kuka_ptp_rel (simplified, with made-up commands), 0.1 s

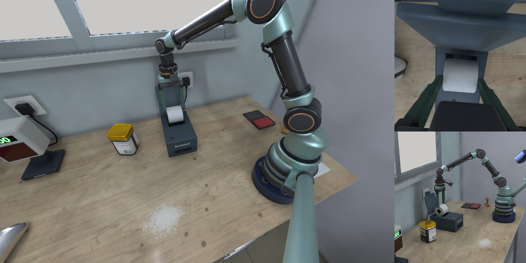R joints -10 31 84 65 40, 470 83 164, -1 0 -100, -50 -87 0, 65. Camera 36 399 511, 49 -53 -69, -73 -68 0

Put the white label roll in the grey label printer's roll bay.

PTP_REL {A1 0.05, A2 0.59, A3 0.38, A4 -0.97, A5 -0.05}
GRIP(54.7)
